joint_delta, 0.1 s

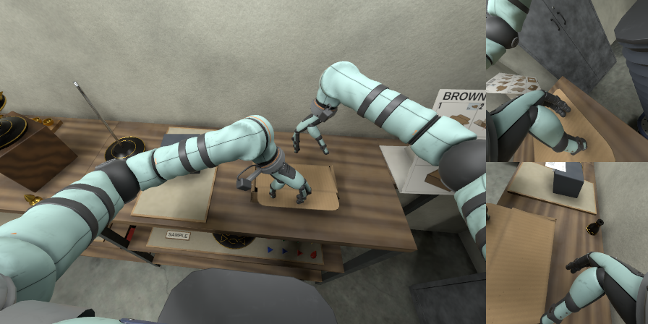R joints 69 37 -58 71 116 -107 25, 510 -143 105, -43 -34 -83, 45 72 -53, 81, tips 13 -8 104, 18 84 106, 3 87 106. L joints 54 22 -54 104 95 -85 8, 351 -72 105, -5 -1 -100, 9 100 -1, 50, tips 13 -8 105, 18 -71 106, 3 -71 105. Torso joints 307. Base. Head 6 50. Camera 104 8 577, 59 7 -81, 10 -99 -1

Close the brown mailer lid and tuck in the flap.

R490468487490480520517499t500500500i500503499m500499500 L491497493491498503488499t500500500i501500499m500500500 B500500500
